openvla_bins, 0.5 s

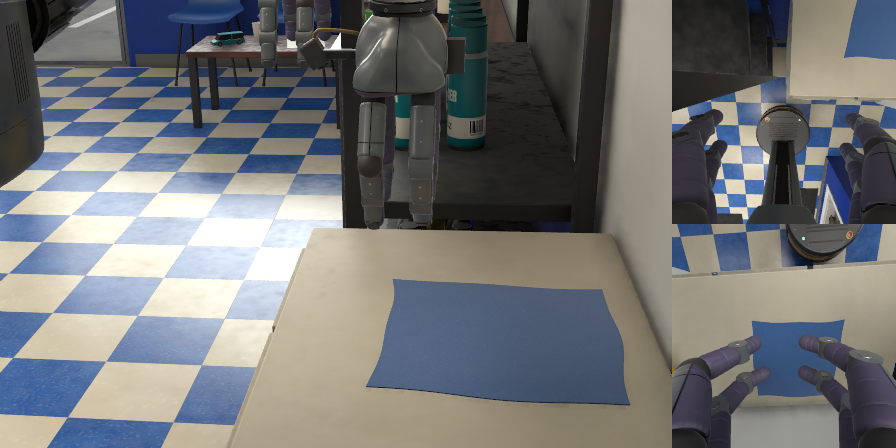R 63 -24 873, 2 93 37, 15 -37 92, 45, tips 22 -37 175, 22 28 174, -22 28 174, -22 -28 174. L -48 -236 1166, 3 93 37, -12 37 -92, 151, tips 22 88 176, 22 -88 176, -22 -88 176, -22 88 176. Camera 479, -3 -93 -37

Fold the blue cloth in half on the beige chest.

177 140 173 129 129 129 98 128 128 128 128 132 129 128 132 129 128 124 129 128 128 128 128 128 128 255 128 128 128 128 128 128 128 128 128 128 128 128
